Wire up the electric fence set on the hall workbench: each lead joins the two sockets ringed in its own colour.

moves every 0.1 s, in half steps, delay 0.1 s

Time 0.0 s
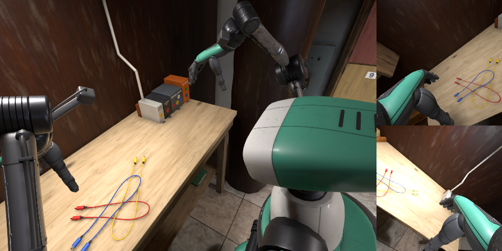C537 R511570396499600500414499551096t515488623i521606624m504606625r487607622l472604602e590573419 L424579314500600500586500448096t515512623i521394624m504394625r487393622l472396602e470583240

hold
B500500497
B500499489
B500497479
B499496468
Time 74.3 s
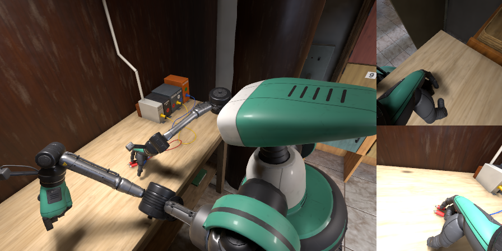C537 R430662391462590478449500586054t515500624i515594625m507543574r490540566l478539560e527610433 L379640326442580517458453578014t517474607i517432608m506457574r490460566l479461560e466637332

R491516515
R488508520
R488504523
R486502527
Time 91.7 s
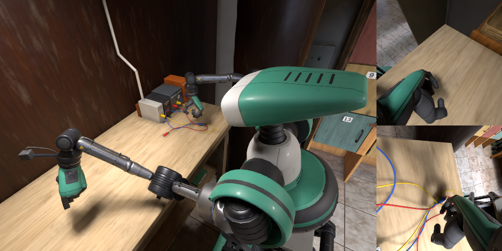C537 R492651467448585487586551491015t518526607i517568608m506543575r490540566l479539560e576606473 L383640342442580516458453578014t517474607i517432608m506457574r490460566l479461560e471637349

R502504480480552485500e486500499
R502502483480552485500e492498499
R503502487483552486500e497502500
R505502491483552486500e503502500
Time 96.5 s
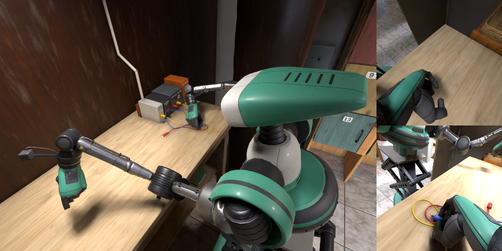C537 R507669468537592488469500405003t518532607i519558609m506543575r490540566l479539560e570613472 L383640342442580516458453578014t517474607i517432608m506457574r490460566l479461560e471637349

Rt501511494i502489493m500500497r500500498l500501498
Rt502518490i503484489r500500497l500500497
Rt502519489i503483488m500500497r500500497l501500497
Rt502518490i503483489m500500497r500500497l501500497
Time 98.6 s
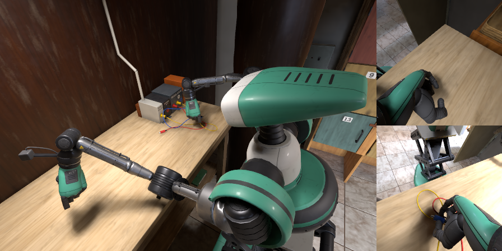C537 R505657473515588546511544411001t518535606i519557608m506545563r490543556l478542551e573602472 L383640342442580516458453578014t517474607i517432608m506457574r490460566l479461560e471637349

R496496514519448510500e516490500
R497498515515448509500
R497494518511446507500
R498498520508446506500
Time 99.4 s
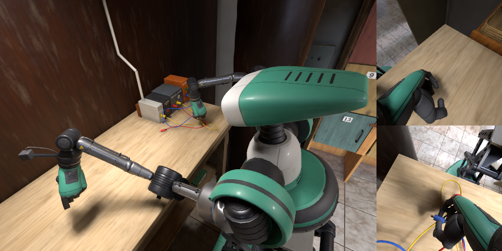C537 R501656483464579550564560452001t517535606i519557608m506545563r490543556l478542551e581602473 L383640342442580516458453578014t517474607i517432608m506457574r490460566l479461560e471636349

R491494562500444500500
R490494579499444498500
R491494580501446494500e500496500
R493494570504446489500
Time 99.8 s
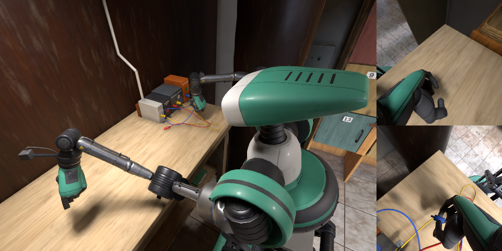C537 R498655497448580531579559482001t517535606i519557608m506545563r490543556l478542551e583602473 L383640342442580516458453578014t517474607i517432608m506457574r490460566l479461560e471637349

R496494552507446484500
R499496537510446484500
R499498527514448483500
R501500523516450482500
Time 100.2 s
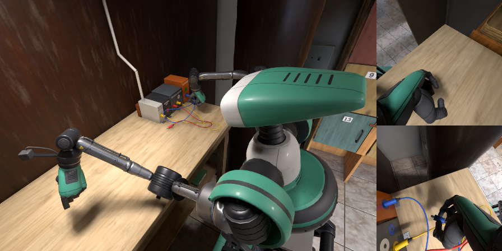C537 R498654506448584516585548520001t517535606i519557608m506545563r490543556l478542551e581602473 L383640342442580516458453578014t517474607i517432608m506457574r490460566l479461560e470637349

R501500520517450483500
R500502518518448488500
R498502517521448491500
R498502517522450492500e524498501
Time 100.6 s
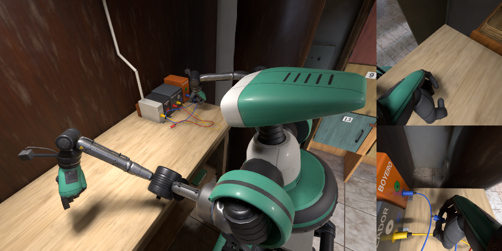C537 R497655510453588509574534558001t517535606i519557608m506545563r490543556l478542551e584603473 L383640342442580516458453578014t517474607i517432608m506457574r490460566l479461560e470637349

R498504517523454494500
R494506518520458496500
R487514519514470499500
R482518520507486499500
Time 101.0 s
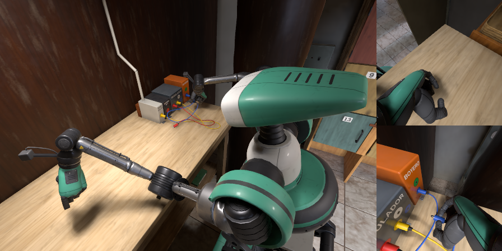C537 R496657514453588508554522581001t517535606i519557608m506545563r490543556l478542551e588603473 L383640342442580516458453578014t517474607i517432608m506457574r490460566l479461560e471637349

R487512513503496500500
hold
hold
hold
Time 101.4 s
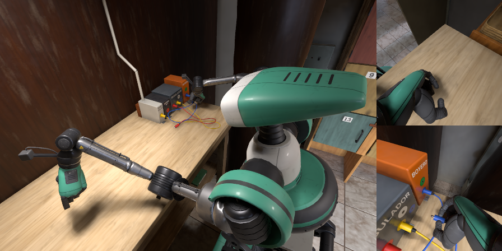C537 R494658516453588508552520583001t517535606i519557608m506545563r490543556l478542551e586604473 L383640342442580516458453578014t517474607i517432608m506457574r490460566l479461560e470637349

R500500500
hold
R493500504
R480500511499502498500
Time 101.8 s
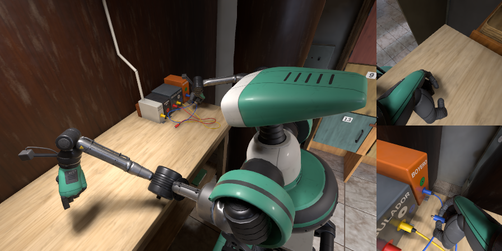C537 R493658516453588508552521583001t517535606i519557608m506545563r490543556l478542551e585604473 L383640342442580516458453578014t517474607i517432608m506457574r490460566l479461560e470637349

R470502520496504495500
R461502525495506494500
R462500523496504495500
R471498519
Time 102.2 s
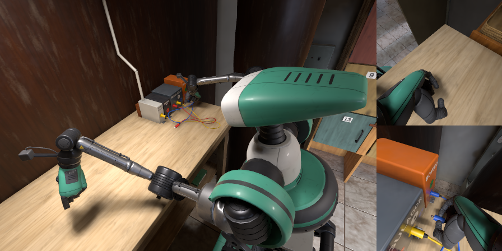C537 R486659521457590506556521580001t517535606i519557608m506545563r490543556l478542551e574603472 L383640342442580516458453578014t517474607i517432608m506457574r490460566l479461560e471637349

R483498511
hold
hold
hold
hold
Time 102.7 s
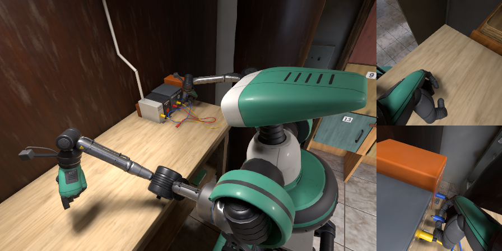C537 R484659522457590506556521580001t517535606i519557608m506545563r490543556l478542551e571603472 L383640342442580516458453578014t517474607i517432608m506457574r490460566l479461560e470637349

R497498503
R492498506501498502500
R491500508
R491500505
R490500503
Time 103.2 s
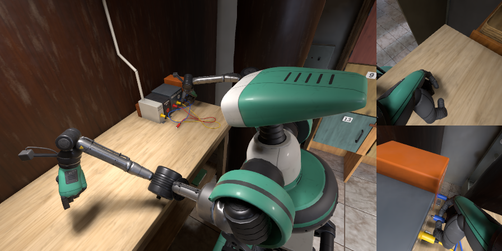C537 R482659524456590506555521581001t517535606i519557608m506545563r490543556l478542551e569604471 L383640342442580516458453578014t517474607i517432608m506457574r490460566l479461560e470637349

R488498505
hold
hold
hold
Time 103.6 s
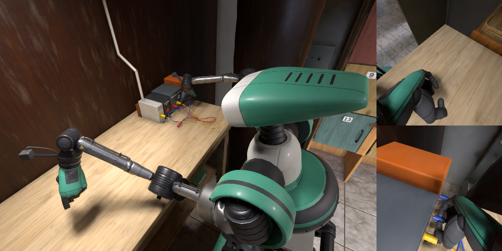C537 R481659524456590507555521581001t516535606i519557608m506545563r490543556l478542551e568604471 L384640342442580516458453578014t517474607i517432608m506457574r490460566l479461560e471637349

R490500500
R486500501500498500500
R481500502
R480500501
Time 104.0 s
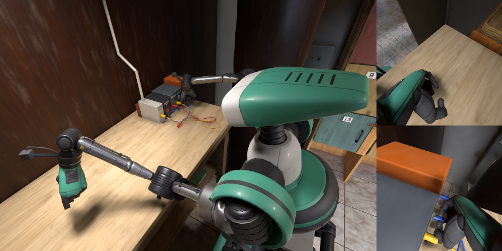C537 R481659524456590506555521581001t516535605i519557608m506545563r490543556l478542551e567604471 L384640342442579516458453578014t517474607i517432608m506457574r490460566l479461560e471637349

R478500502
R476500502
hold
hold
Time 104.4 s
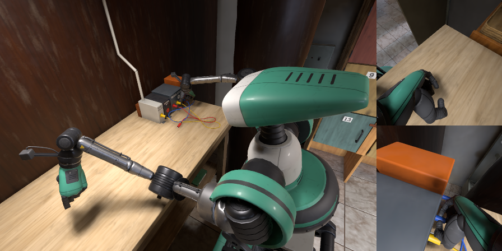C537 R480659525456590507555521581001t516535605i519557608m506545563r490543556l478542551e565604470 L384639342442579516458453578014t517474607i517432608m506457574r490460566l479461560e471637349

R482500500
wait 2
R479500499t505520489i505479486
R476500502t505523486i505476483
R476500502
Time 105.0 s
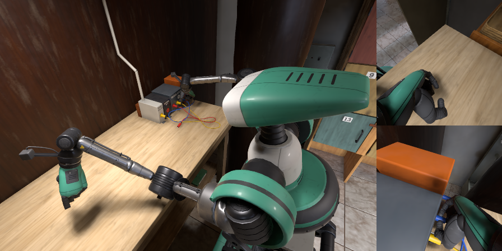C537 R479659525456590507555521581001t515536605i518558608m506545563r490543556l478542551e564604470 L384639342441579516458453578014t517474607i517432608m506457574r490460566l479461560e471637349

hold
R487500500
R497500500
R503500497
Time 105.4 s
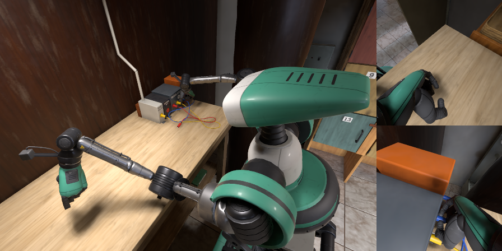C537 R479659525456589507555521581001t514536605i518557608m506545563r490543556l478542551e566604470 L384639342442579516458453578014t517474607i517432608m506457574r490460566l479461560e470637349

R506500498
hold
R503500497t505524484
hold
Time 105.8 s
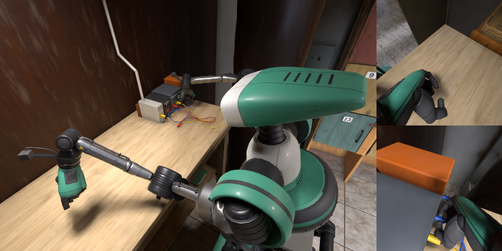C537 R480659525456589506554521581001t516536605i519557608m506545563r490543556l478542551e567604471 L383640342442580516458453578014t517474607i517432608m506457574r490460566l479461560e470637349

hold
R502500499t503519489i504481488
R500500500t501507497i501493497
Rt500499500i500500501
Rt500499500i500501500
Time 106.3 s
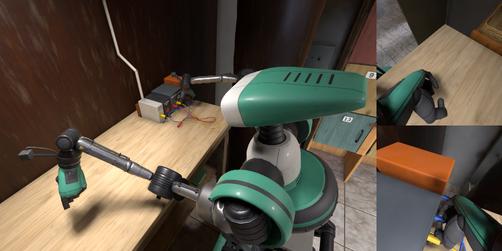C537 R480659525456590506554521581001t516535606i518558609m506545563r490543556l478542551e567604471 L383640342442580516458453578014t517474607i517432608m506457574r490460566l479461560e471637349

Rt500498499i500501499
R503498500t500498500i500502499
R512484498502500499500t500494500i499506499m500499502r500499501l500499501
R524464491503500500500t500492501i499508499m500499505r500499502e527480504
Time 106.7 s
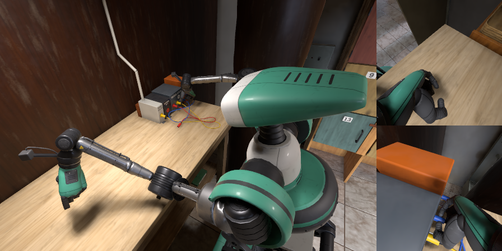C537 R481658525456590506554521581007t516531606i518561608m506545563r490543556l478542551e568603471 L383640342442580516458453578014t517474607i517432608m506457574r490460566l479461560e471637349

R542448478506500501500t501495501i499505500m500500506r500498506l501498505e552474506
R557438466508502501500i500503500m500500506r500499504l501499504
R567442455509502498500t501500500i500502500m500500506r500497504l501499506
R570446450507500499500m500499505r500498503
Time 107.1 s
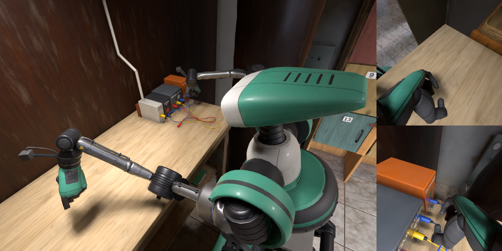C537 R492646518456589512555516582015t517526607i517567608m506544571r490540562l479540556e582599472 L383640342442580516458453578014t517474607i517432608m506457574r490460566l479461560e470637349

R560458453504500499500r500499503l500499503
R545470463
R525484480r500501501l500500501
Rr500501501
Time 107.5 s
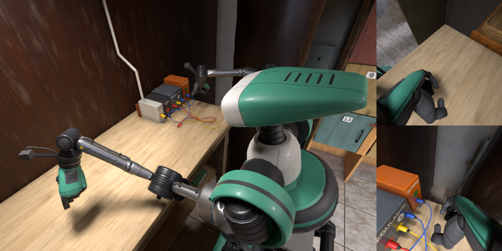C537 R502639511456589514555514582015t517526606i517568608m506544574r490539564l478539559e593600472 L383640342442580516458453578014t517474607i517432608m506457574r490460566l479461560e470637349

Rr500501501
Rr500501501
R500500497500498500500r500500501
R494506484500490500500
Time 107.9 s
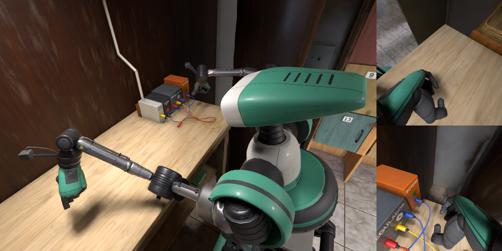C537 R502639510457589514555514582015t517526606i517568608m506544574r490540566l478539560e593600472 L383640342442580516458453578014t517474607i517432608m506457574r490460566l479461560e470637349

R486510470502480499500
R478510464502466496500
R477508462502454496500
R476508465502448496500e522506498
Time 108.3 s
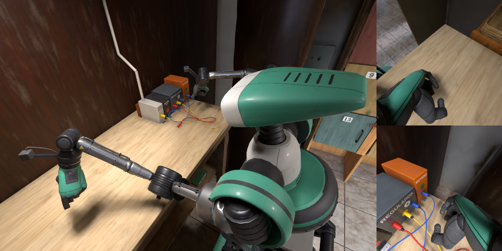C537 R498641503456590504534512593015t517526606i517568608m506544574r490540566l479539559e596601472 L383640342442580516458453578014t517474607i517432608m506457574r490460566l479461560e470637349

R479506468502446496500e523502497
R480504470503444497500
R480504470503444497500
R479504471505444496500
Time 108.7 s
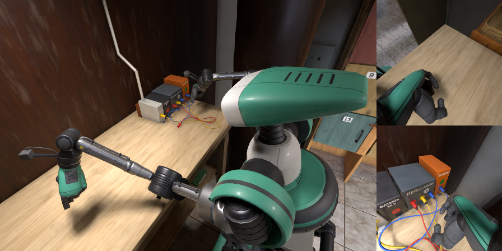C537 R494643495460591489493509599015t517526606i517568608m506544574r490540566l479539559e600603472 L383640342442580516458453578014t517474607i517432608m506457574r490460566l479461560e471637349

R477504472506444498500
R478506474504444499500
R480508472504444499500
R479510471506444501500
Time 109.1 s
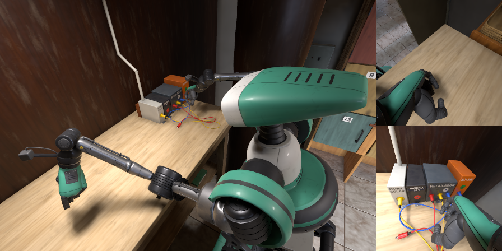C537 R489644489469593478453505588015t517526606i517568608m506544574r490540566l479539559e601605472 L383640342442580516458453578014t517474607i517432608m506457574r490460566l479461560e471637349

R476510471506444501500
R475516469506444501500
R472524466506446501500
R471542462506456501500e474498506
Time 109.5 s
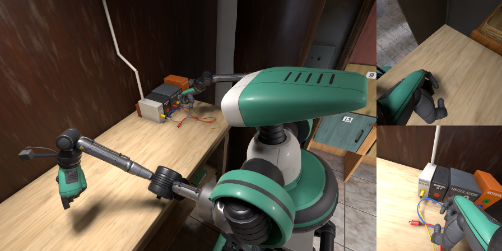C537 R484648482480594472421502561015t517526606i517568608m506544574r490540566l479539559e598605472 L383640342442580516458453578014t517474607i517432608m506457574r490460566l479461560e471637349

R470556460504466502500e470498504
R477556469503480500500
R489546480
R498526491
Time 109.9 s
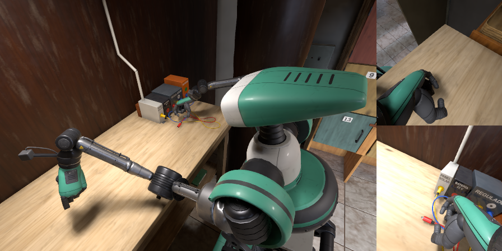C537 R479659475485595471412500547015t517526606i517568608m506544574r490540566l479539559e592606473 L383640342442580516458453578014t517474607i517432608m506457574r490460566l479461560e471637349

hold
hold
hold
R492500491t500503500i500497500
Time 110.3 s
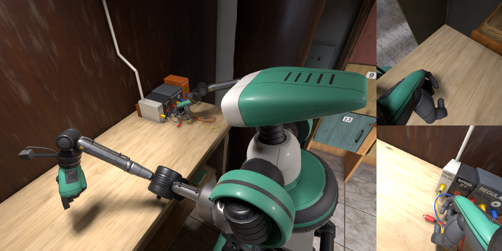C537 R479661475485594471412500548015t517526606i517568608m506544574r490540566l479539559e592606473 L383640342442580516458453578014t517474607i517432608m506457574r490460566l479461560e471637349

R486502480t500503499i500497499
R484504477502502499500t501511496i502490496m500500498r500501498l500500498
R484506477504504499500t500501500i500499500m500500501r499500500l501500500
R488514479t501506498i501493498m500500499r500500499l500500499
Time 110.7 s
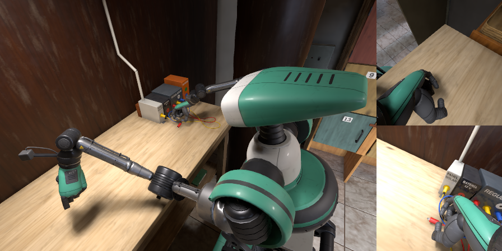C537 R476662471485595473413500549004t518533604i518561606m506543573r490540565l479539559e589605473 L383640342442580516458453578014t517474607i517432608m506457574r490460566l479461560e471637349

R492520484503502500500t500496502i499503502m500500501r500500501l500500501
R496524493502502499500
R501526502
R505520509
